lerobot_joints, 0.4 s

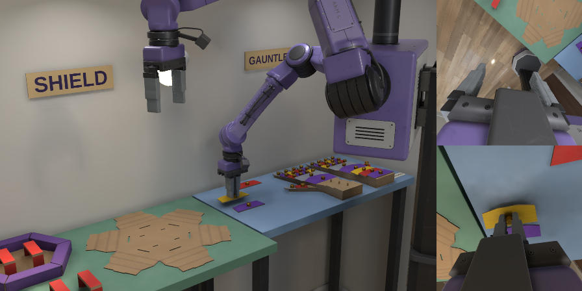R joints 92 18 39 73 -55 -50 86, 542 -173 34, 0 0 -100, -47 -88 0, 14. L joints 161 -15 -35 102 49 -86 -14, 446 383 467, 0 0 -100, 0 -100 0, 94. Torso joints 834. Base. Camera -135 1314 687, 42 -86 -28, -90 -44 -2
{"right_j1.pos": 92.4, "right_j2.pos": 18.2, "right_j3.pos": 38.7, "right_j4.pos": 73.3, "right_j5.pos": -54.9, "right_j6.pos": -50.3, "right_j7.pos": 85.6, "right_grip.pos": 15, "left_j1.pos": 161.5, "left_j2.pos": -15.4, "left_j3.pos": -35.3, "left_j4.pos": 102.1, "left_j5.pos": 49.1, "left_j6.pos": -86.0, "left_j7.pos": -14.1, "left_grip.pos": 100, "t1.pos": 834.3, "forward.pos": 0.0, "left.pos": 0.0, "turn_left.pos": 0.0}

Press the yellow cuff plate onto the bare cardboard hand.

{"right_j1.pos": 108.3, "right_j2.pos": 32.2, "right_j3.pos": 31.0, "right_j4.pos": 98.5, "right_j5.pos": -63.9, "right_j6.pos": -47.3, "right_j7.pos": 91.7, "right_grip.pos": 10, "left_j1.pos": 161.4, "left_j2.pos": -15.4, "left_j3.pos": -35.3, "left_j4.pos": 102.1, "left_j5.pos": 49.1, "left_j6.pos": -86.0, "left_j7.pos": -14.0, "left_grip.pos": 100, "t1.pos": 834.4, "forward.pos": 0.0, "left.pos": 0.0, "turn_left.pos": 0.0}
